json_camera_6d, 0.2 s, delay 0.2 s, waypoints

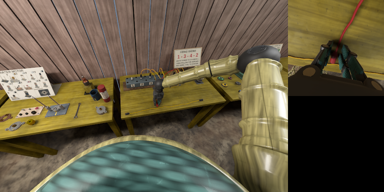R 121 61 907, 0 65 76, 99 -9 8, 29. Base. Camera 1548, 0 -64 -77
{"arm": {"position": [0.121, 0.061, 0.907], "rotation": [-0.120, -0.757, 0.642, 0.993, -0.093, 0.076], "gripper": 0.029}, "base": [0.000, 0.000, 0.000]}

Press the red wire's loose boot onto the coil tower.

{"arm": {"position": [0.121, 0.062, 0.908], "rotation": [-0.127, -0.758, 0.639, 0.992, -0.100, 0.078], "gripper": 0.029}, "base": [0.000, 0.000, 0.001]}
